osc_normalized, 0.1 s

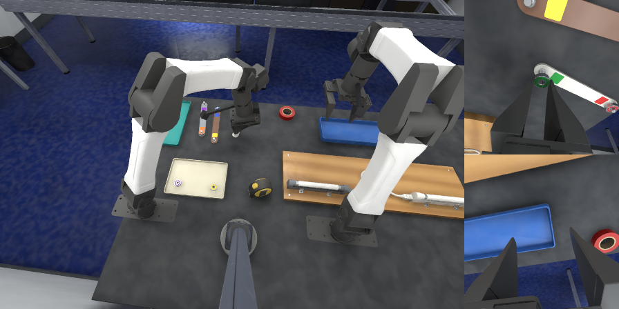R 396 -296 118, -2 2 -100, -2 100 2, 75. L 377 49 35, 2 -17 -99, 99 12 0, 21. Camera -92 8 630, 52 6 -85, 11 -99 0

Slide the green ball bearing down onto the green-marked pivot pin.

[0.000, 0.000, 0.000, 0.000, 0.000, 0.000, -1.00, 0.003, -0.002, -0.002, 0.000, 0.000, 0.000, 0.71]
